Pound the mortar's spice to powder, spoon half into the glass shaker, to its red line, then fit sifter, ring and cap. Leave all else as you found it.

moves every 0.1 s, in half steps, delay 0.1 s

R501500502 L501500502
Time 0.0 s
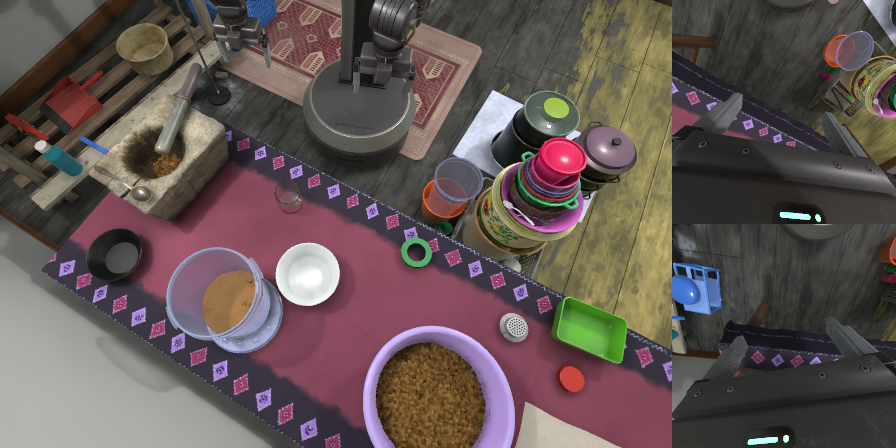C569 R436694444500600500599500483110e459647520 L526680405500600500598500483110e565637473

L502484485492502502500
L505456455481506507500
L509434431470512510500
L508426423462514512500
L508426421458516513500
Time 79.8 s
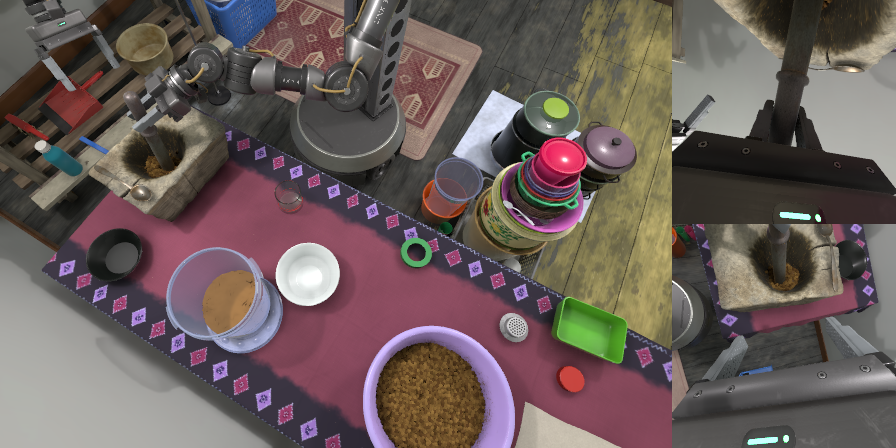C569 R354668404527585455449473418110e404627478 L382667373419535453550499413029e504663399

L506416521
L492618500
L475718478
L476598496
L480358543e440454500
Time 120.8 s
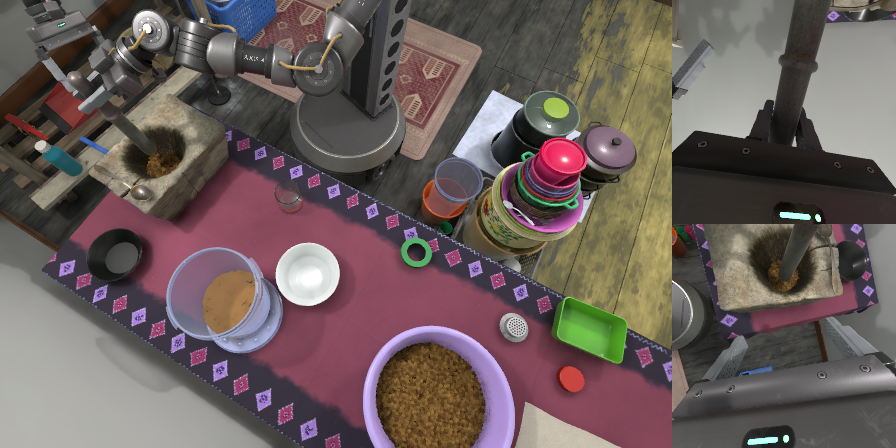C569 R355667405527585455449473418110e404627477 L366643371418535454549500413029e488640390

L570692481e569578502
L566528474e548520477
L522320490e491448467
L499308502e468440480
L502446506e487482497
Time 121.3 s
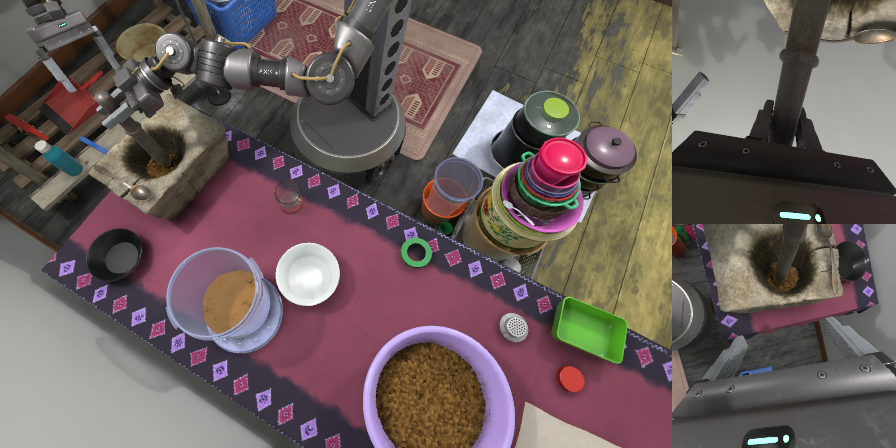C569 R355667404527585455449473418110e404627477 L373651368418535454549500413029e495644387

L523652500e531552516
L534706479e541566520
L514536461e503500497
L477330452e450418476
L457318456e436410484
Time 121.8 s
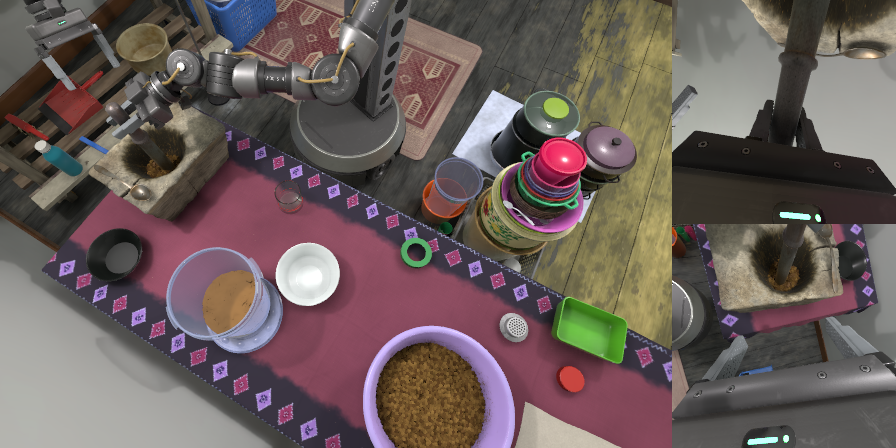C569 R355666405527585455449473418110e404626478 L375664366418535454549501413029e499648388

L472442481e457460503
L516640523e514556527
L550690547e545590529
L550526538e531530498
L526324512e492452471
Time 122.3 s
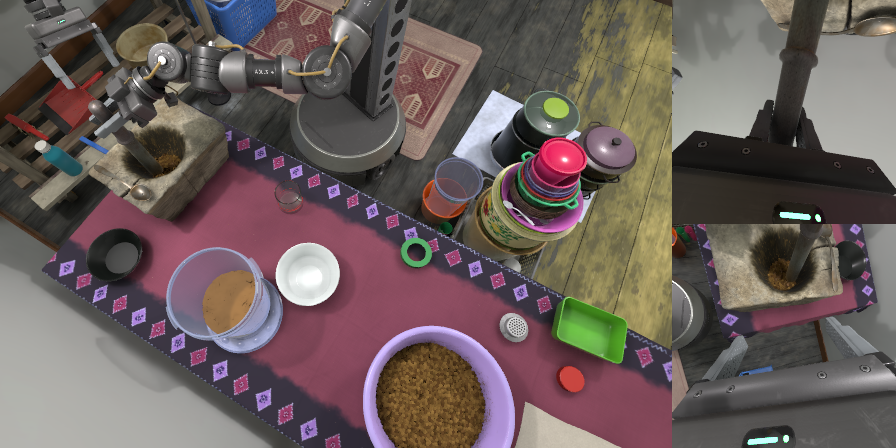C569 R355667405527585455449473418110e404627478 L373664364419535454549500413029e497647389

L509322495e476440473
L512446505e492484494
L522650519e528556521
L531702516e539574529
L536548488e528516495
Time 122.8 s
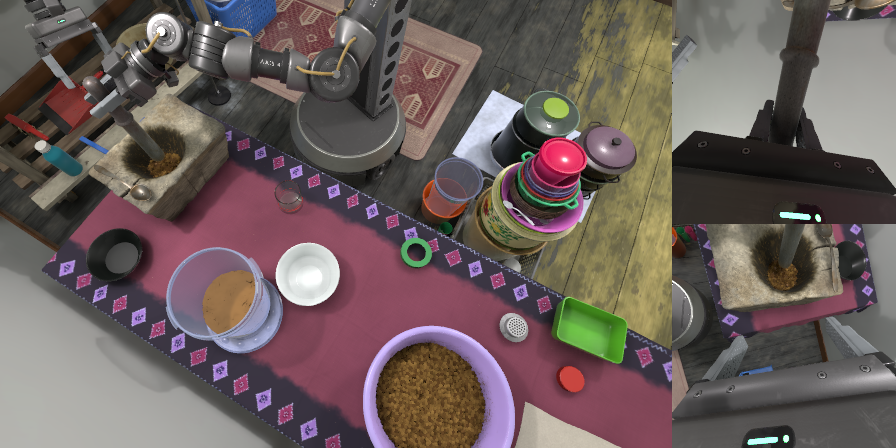C569 R355666406527585455449473418110e404627478 L376651366418534454549501413029e499645386

L533334454e501440456
L529316438e492430456
L522414457e497464480
L501602510e504534522
L480700555e490574556
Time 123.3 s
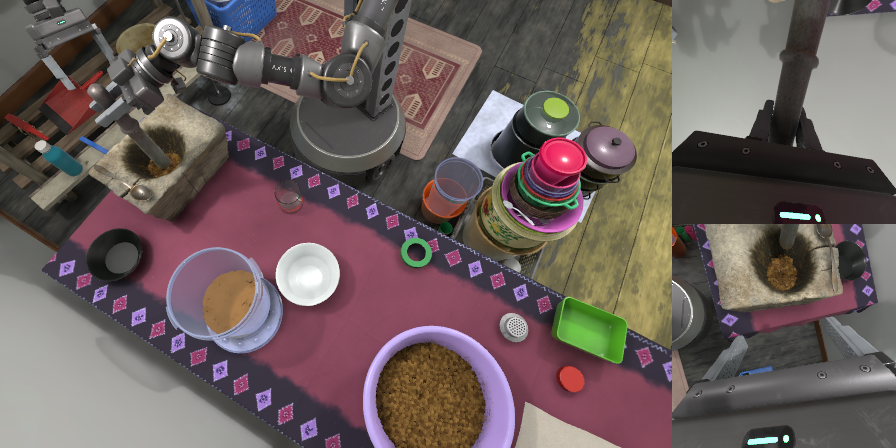C569 R355666405527585455449473418110e404626478 L383643358419535454549500413029e504642381

L484580564e480536534
L501360533e468462490
L517302502e470438473
L518382504e480466489
L508580521e508526514
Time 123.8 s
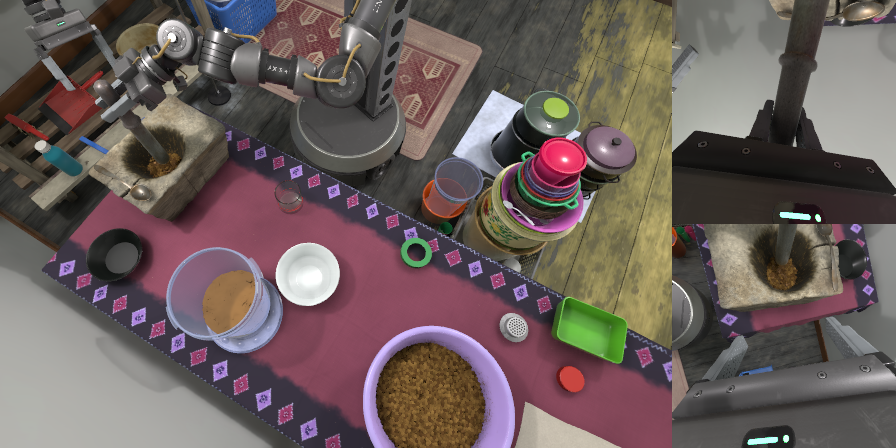C569 R354667405527585455449473418110e404627478 L380643366418534454549500413029e501644384

L490712534e509564541
L504666530e515554531
L534460512e517496487
L560316499e514458461
L564312493e512462466
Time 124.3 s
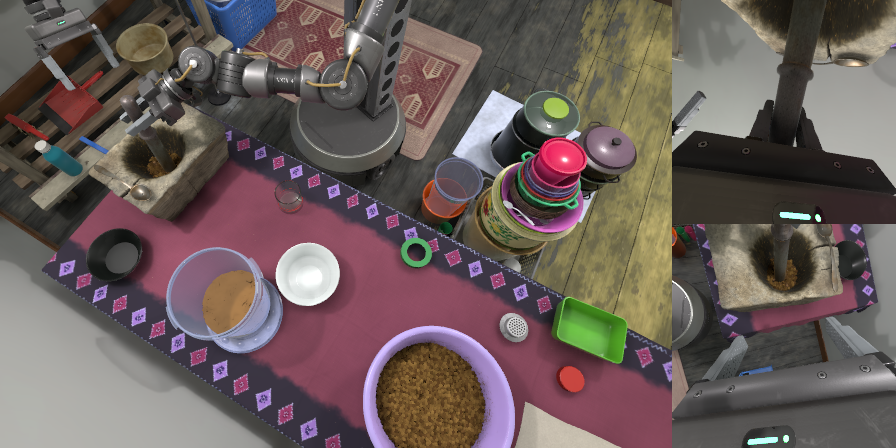C569 R354667405527585455449473418110e404627478 L382664370419535454549500413029e506651387

L559406495
L513552503
L466642503
L440694508e465540549
L457562509e457506526
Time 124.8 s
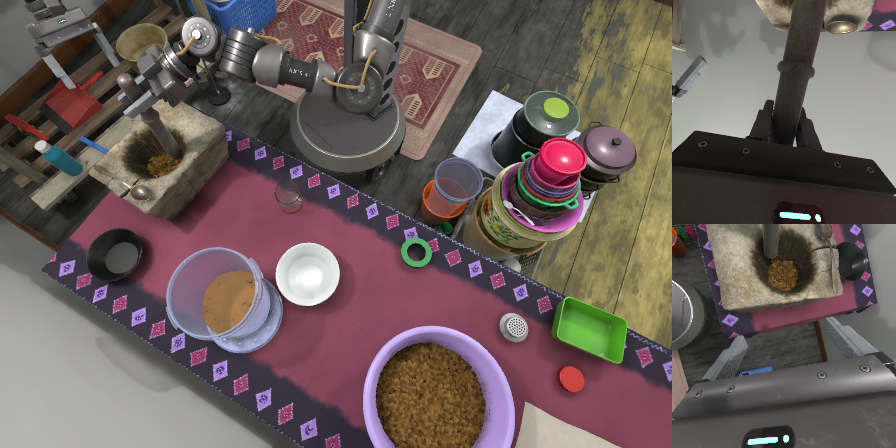C569 R355666405527585455449473418110e404627478 L388655369418535454549501413029e510651384

L485362514e454454490
L507288512e457440478
L509336512e466458488
L502504514e491498505
L478652510e502534524
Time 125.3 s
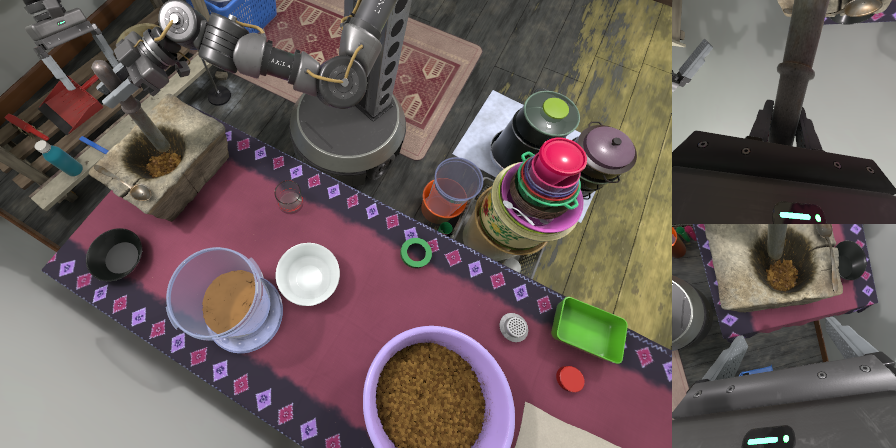C569 R355666405527585455449473418110e404627478 L383641371419535454549500413029e501646385

L470712504e492548541
L481540499e479502514
L496322499e460442482
L502286501e461438477
L507370502
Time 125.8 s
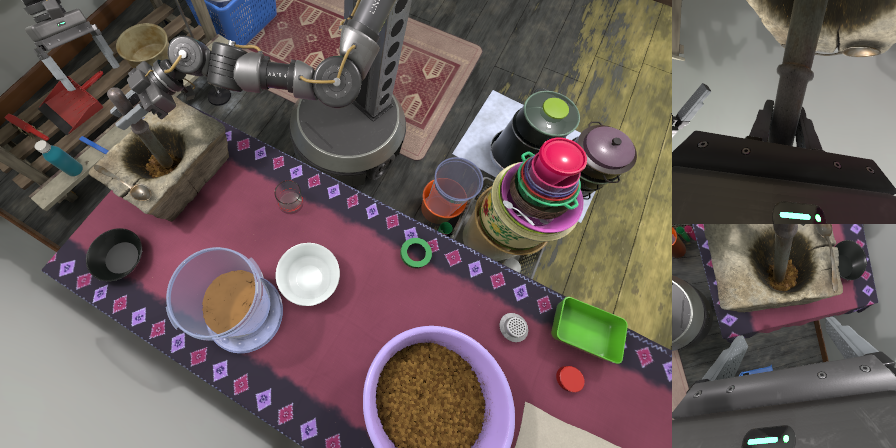C569 R355667405527585455449473418110e404627478 L377655371419535454549500413029e500648387

hold
hold
hold
L536492550
L561510587
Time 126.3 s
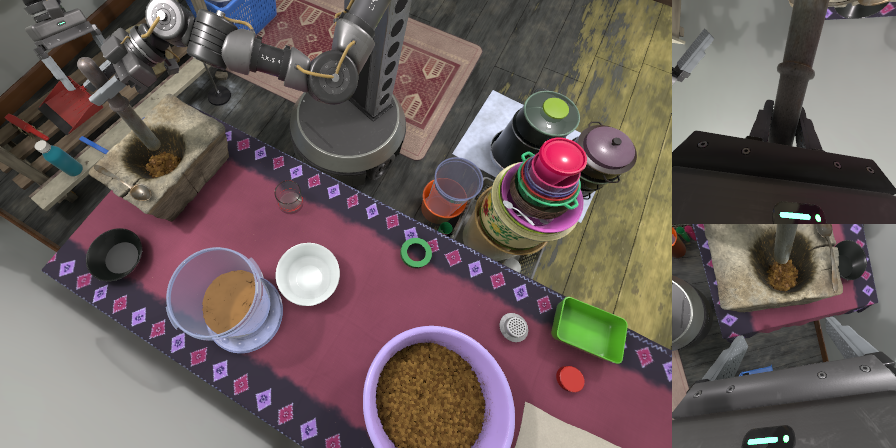C569 R355667405527585455449473418110e404627477 L377641370418535454549500413029e497644386

L539598560
L492690486e518532514
L470658448e497514513
L477454469e474472497
L491296505e457442485
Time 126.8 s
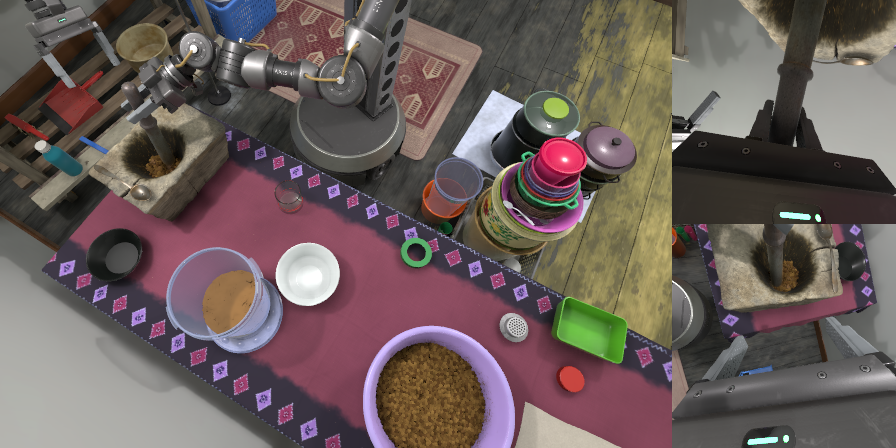C569 R355666405527585455449473418110e404627478 L381667374419534453550499413029e503650387

L501312520e461452492
L504468515e483490505
L492654492e505534519
L481712474e501548533
L475550500e474504519
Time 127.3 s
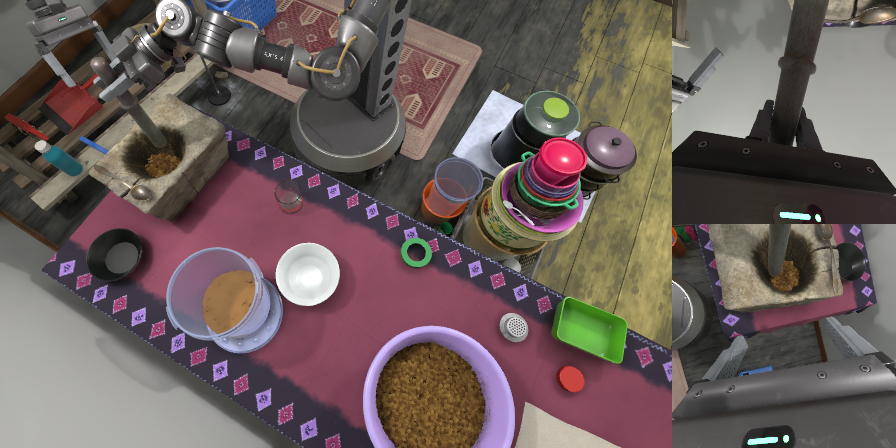C569 R356665406526585454449472418110e404627478 L378650375418534454549501413029e499645386

L473332547e441448503
L475306575e434446509
L488422557e459478515
L515624500e519532509
L533698439e550552501
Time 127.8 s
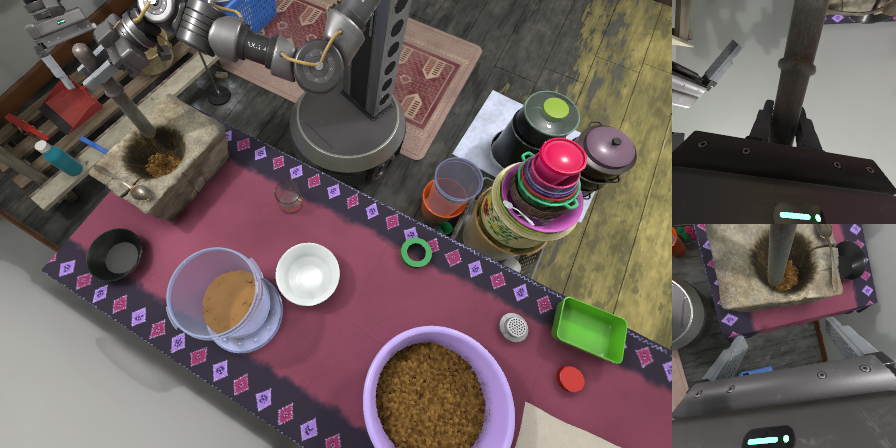C569 R355666406527585455449472418110e404627477 L371642382418535454549500413029e491642389

L529558438e531512485
L506340476e484452477
L490298511e461440486
L499422513
L511634493
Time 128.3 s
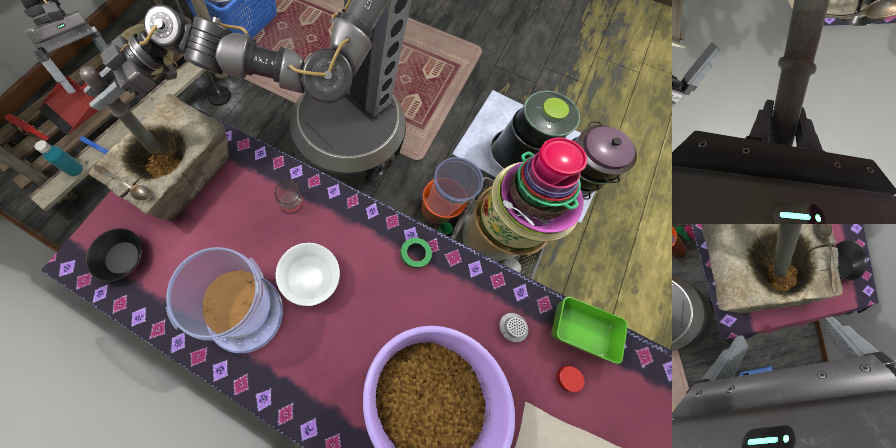C569 R355667404527585455449473418110e404627477 L373642372418535454549500413029e494640385

L513712463e523560525
L488562464e486502510
L451334488e433422497
L436306515e415414508
L456418520e441456520
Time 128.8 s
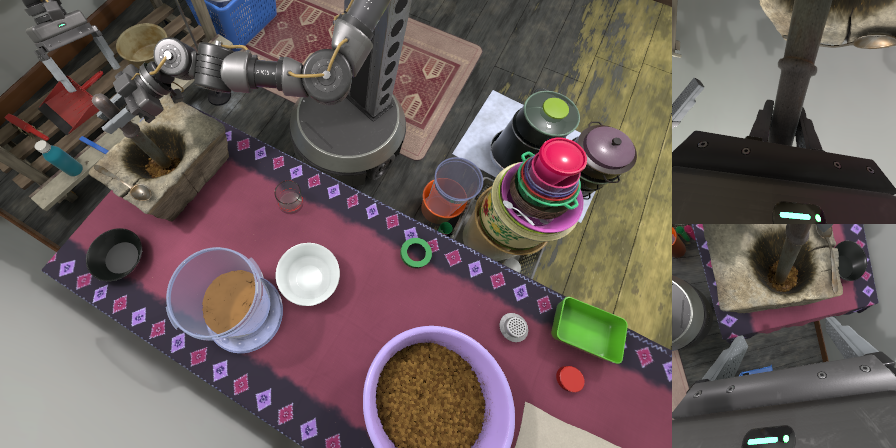C569 R355667404527585456449473418110e404627477 L370655368419535454549500413029e493642387

L520622511e513548519
L569698494e562586508
L571552485e553532480
L529330492e499448465
L501302502e473434476
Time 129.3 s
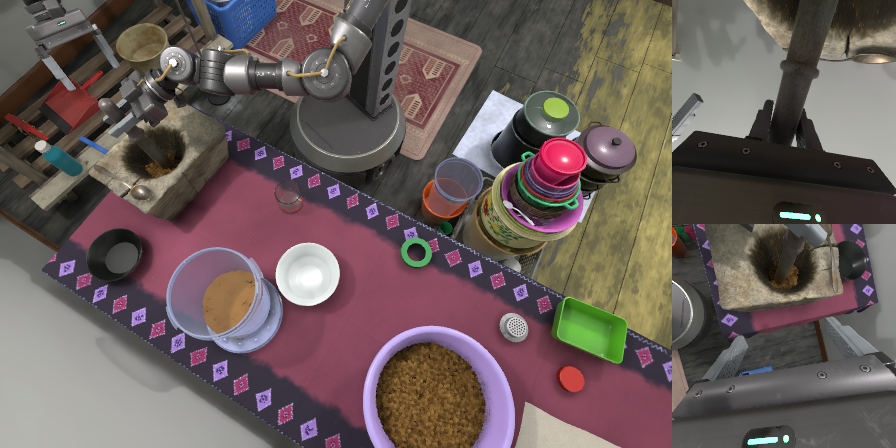C569 R355667405527585455449473418110e404626478 L373665369419535453549499413029e497646388

L502422506e484474494
L520634505e524550514
L536712486e539574523
L521560463e512512499
L487326445e466422472
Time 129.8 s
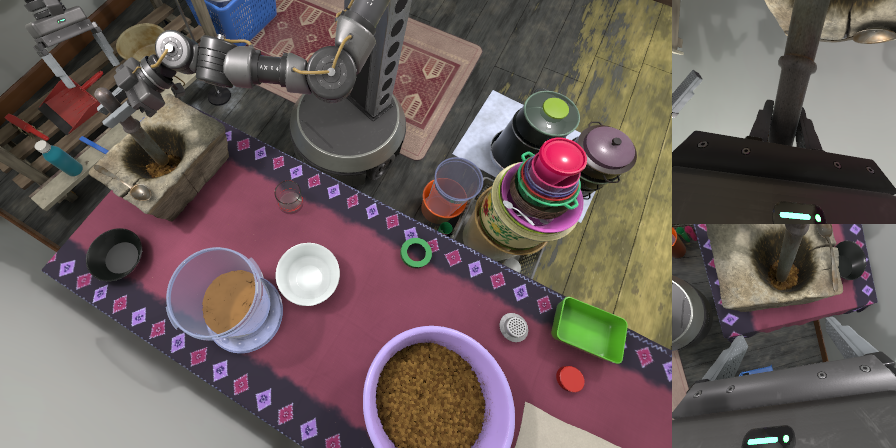C569 R355667406527585455449473418110e404627478 L375665368419536454549500413029e499647387

L473308445e448410477
L478418471e462454498
L508622521e503548526
L533696553e529590538
L538548550e523536508
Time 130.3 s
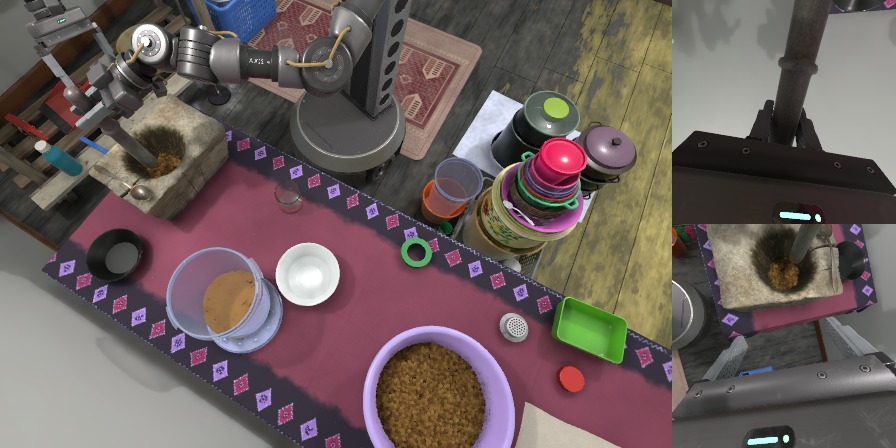C569 R355666406527585455449473418110e404627478 L371650360418534454549500413029e495639384

L526328518e493450473
L516304498e480434470
L514422505e489476490
L516636521e518550520
L522716521e530580535
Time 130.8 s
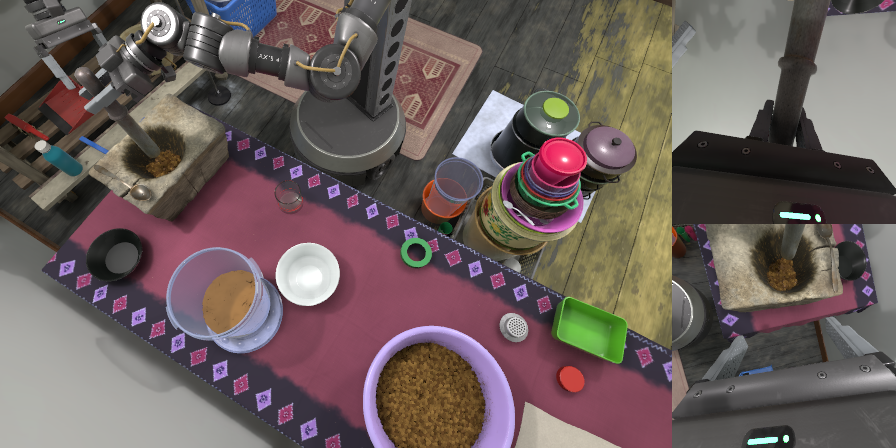C569 R355666406527585455449473418110e404627478 L377642366418535454549500413029e498639382

L535580499e530528502
L538340465e511446458
L542302447e507430450
L535384453e507458471
L509560495e505522511
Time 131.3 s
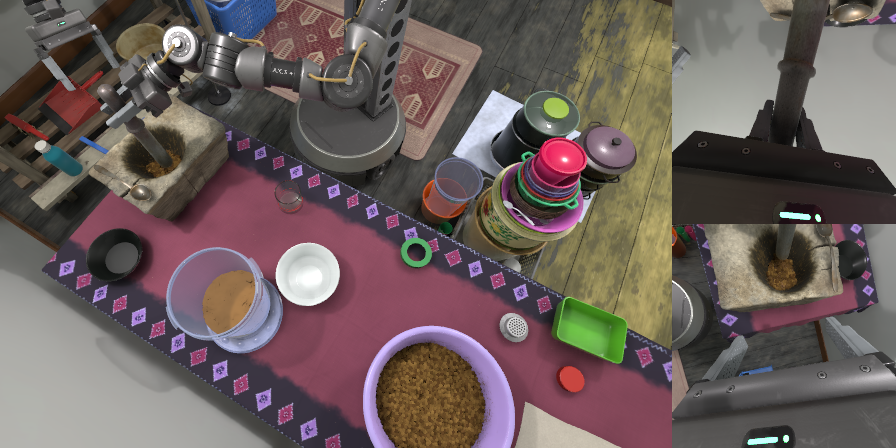C569 R355667405527585455449473418110e404627478 L383645362418534454549500413029e505641379

L473688538e483568552
L467646561e468556552
L487444543e469486508
L512298513e468434473
L518316506e472442479
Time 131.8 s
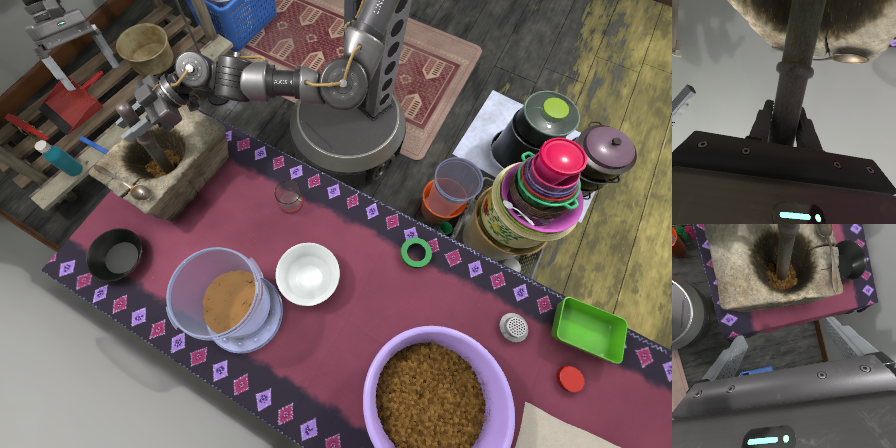C569 R354667405527585455449473418110e404627478 L380663367418535454549501413029e504648384

L515462510e489490499
L494634522e500540525
L483724529e498568546
L509608527e506536521
L540408518e515480479
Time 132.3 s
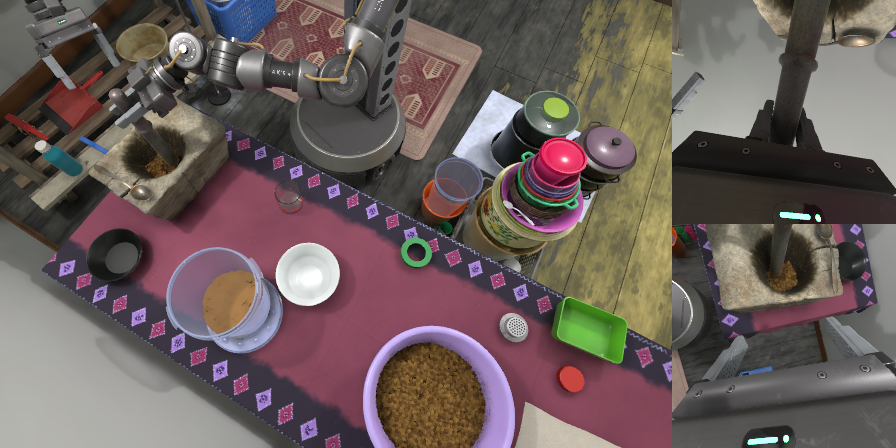C569 R355667405527585455449473418110e404627478 L380664369418535454549501413029e503648385

L562308508e515458463
L561328502
L551438505
L505568503
L460652496e488528524
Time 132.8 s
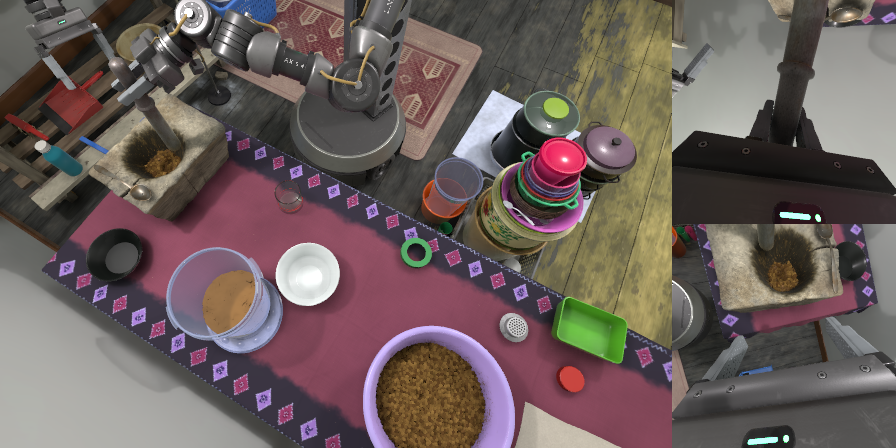C569 R355666406527585455449473418110e404626478 L391643372419535454549500413029e509645381

L443684495e461536546
L461528502e458498520
L489342513e458452489
L506288513e462444481
L507354512e469464494
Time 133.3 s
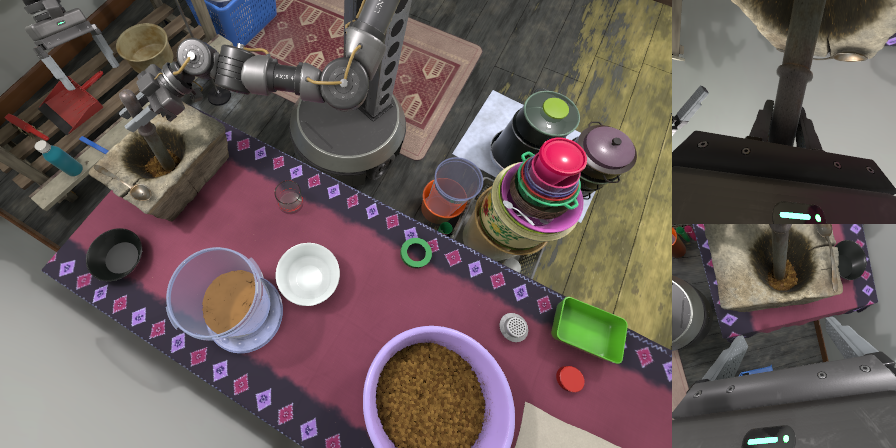C569 R355667405527585455449473418110e404627478 L382658371419535454549500413029e504647384

L497524513e492504508
L476658504e498534523
L472712495e491550542
L483540492e479502514
L498324499e466442480
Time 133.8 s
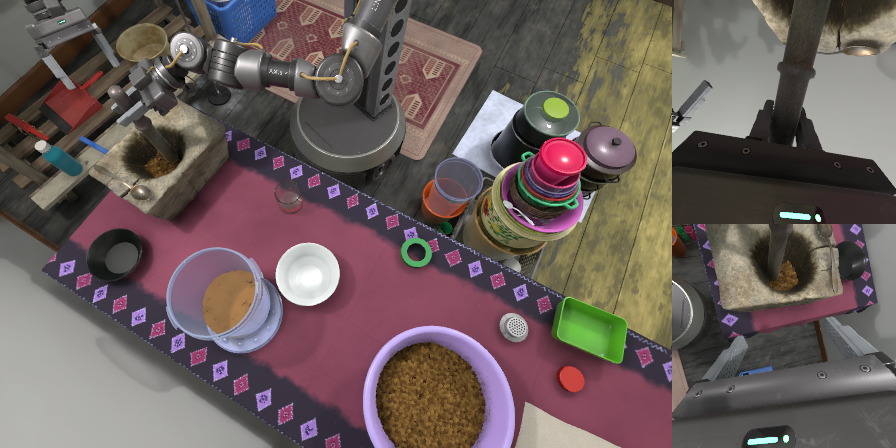C569 R355667405527585455449473418110e404627478 L378666372418534454549500413029e502649387

L504290501e469438477
L507372502e475462492
hold
hold
L502488499
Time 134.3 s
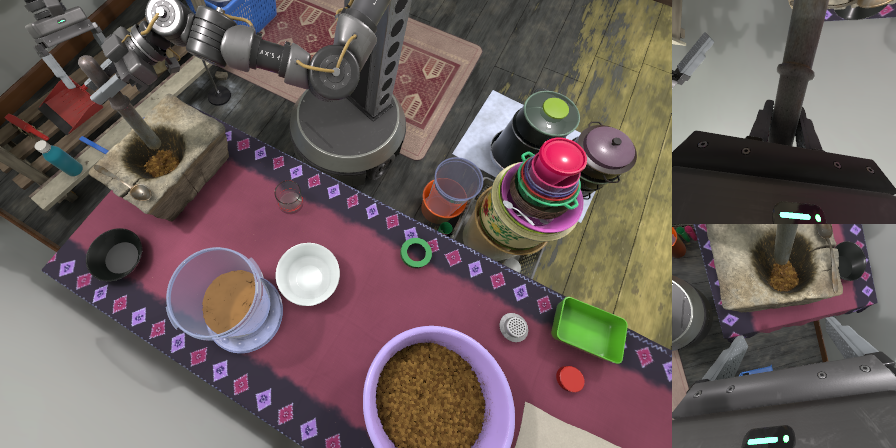C569 R355666406527585455449473418110e404626478 L378641371419535454549500413029e498641384

L514488529
L536490579
L538542587
L512638530e519530507
L487710458e510534516
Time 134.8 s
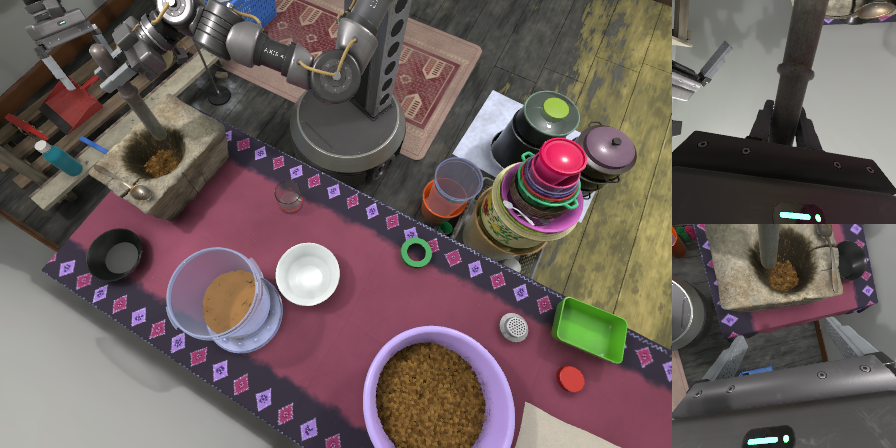C569 R355667405527585455449473418110e404626478 L381643381418535454549500413029e499644385

L484592448e495506505
L490374478e474456486
L495286514e463442485
L501350518
L498534509
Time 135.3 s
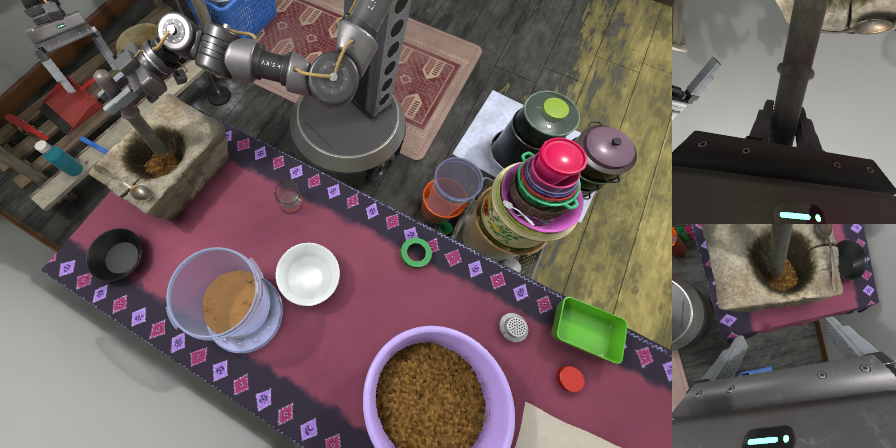C569 R354667404527585455449473418110e404627477 L377645373418535454549500413029e498640383

L488694478e505548526
L483686474e498542530
L473470507e462480512
L465302555e433434505
L465316571e431444514
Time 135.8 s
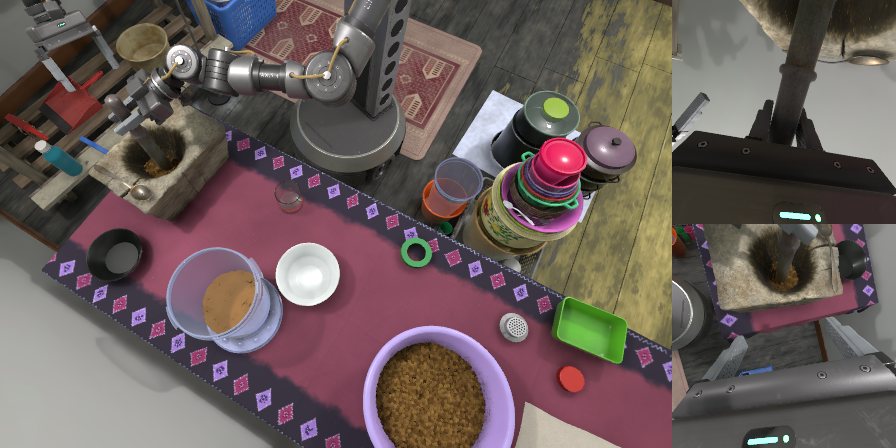C569 R355667404527585455449473418110e404627477 L373664371419535453550499413029e497644386

L492486541e472496518
L526674481e530556513
L546676438e552552494
L533484452e525492477
L506308490e483438474
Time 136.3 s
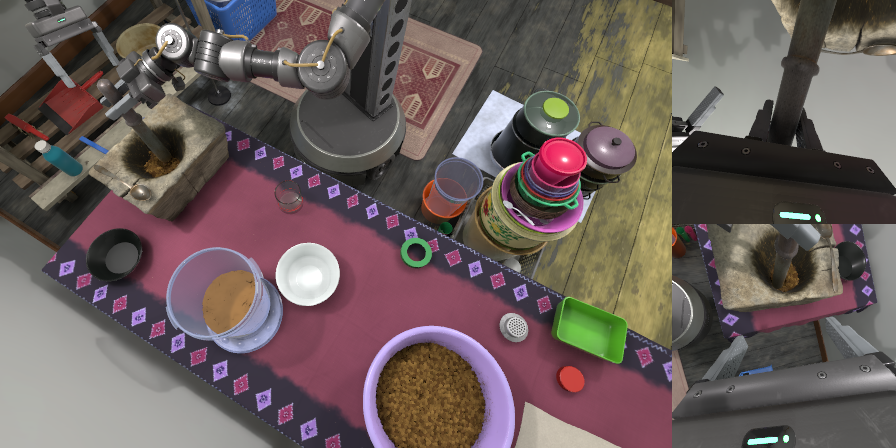C569 R355667405527585455449473418110e404627478 L373665374419534452550497413031e496644387

L493318514
L505486509
L516680483e520558521
L514684461e516554521
L482484465e472476503
